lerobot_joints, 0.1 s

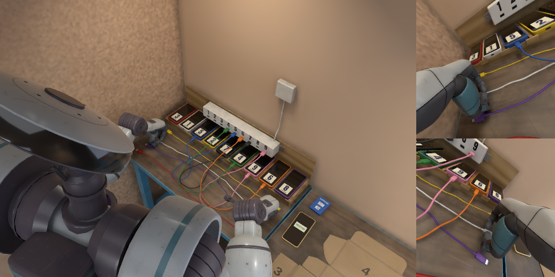R joints 1 19 -11 121 -10 -78 44, 515 -258 -2, 5 -2 -100, 91 -42 5, 0, tips 24 44 132, 27 71 135, 8 54 89. L joints 22 16 -1 94 18 -66 -1, 707 314 -2, 5 -1 -100, -100 5 -5, 0, tips 24 -47 133, 28 -66 135, 9 -54 89. Torso joints 554. Base. Camera -198 -361 1177, 62 29 -72, 41 -91 -1
{"right_j1.pos": 1.4, "right_j2.pos": 19.4, "right_j3.pos": -11.4, "right_j4.pos": 121.3, "right_j5.pos": -9.9, "right_j6.pos": -78.2, "right_j7.pos": 43.6, "right_grip.pos": 0, "right_thumb_x.pos": 24.0, "right_thumb_y.pos": 43.7, "right_thumb_z.pos": 132.1, "right_index_x.pos": 27.5, "right_index_y.pos": 70.8, "right_index_z.pos": 134.5, "right_middle_x.pos": 8.5, "right_middle_y.pos": 54.3, "right_middle_z.pos": 89.5, "left_j1.pos": 22.3, "left_j2.pos": 16.3, "left_j3.pos": -0.5, "left_j4.pos": 94.2, "left_j5.pos": 17.8, "left_j6.pos": -66.2, "left_j7.pos": -1.1, "left_grip.pos": 0, "left_thumb_x.pos": 24.2, "left_thumb_y.pos": -46.5, "left_thumb_z.pos": 132.6, "left_index_x.pos": 27.8, "left_index_y.pos": -65.8, "left_index_z.pos": 134.6, "left_middle_x.pos": 8.6, "left_middle_y.pos": -54.3, "left_middle_z.pos": 88.6, "t1.pos": 554.2, "forward.pos": 0.0, "left.pos": 0.0, "turn_left.pos": 0.0}

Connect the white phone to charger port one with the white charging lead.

{"right_j1.pos": 1.6, "right_j2.pos": 19.4, "right_j3.pos": -11.5, "right_j4.pos": 121.6, "right_j5.pos": -10.0, "right_j6.pos": -78.7, "right_j7.pos": 43.4, "right_grip.pos": 0, "right_thumb_x.pos": 24.7, "right_thumb_y.pos": 46.7, "right_thumb_z.pos": 131.2, "right_index_x.pos": 28.0, "right_index_y.pos": 67.2, "right_index_z.pos": 133.4, "right_middle_x.pos": 8.5, "right_middle_y.pos": 54.2, "right_middle_z.pos": 89.3, "left_j1.pos": 22.3, "left_j2.pos": 16.4, "left_j3.pos": -0.5, "left_j4.pos": 94.8, "left_j5.pos": 17.7, "left_j6.pos": -66.7, "left_j7.pos": -1.0, "left_grip.pos": 0, "left_thumb_x.pos": 24.9, "left_thumb_y.pos": -49.4, "left_thumb_z.pos": 131.2, "left_index_x.pos": 28.6, "left_index_y.pos": -63.2, "left_index_z.pos": 133.3, "left_middle_x.pos": 8.6, "left_middle_y.pos": -54.2, "left_middle_z.pos": 89.0, "t1.pos": 553.9, "forward.pos": -0.1, "left.pos": 0.0, "turn_left.pos": 0.0}
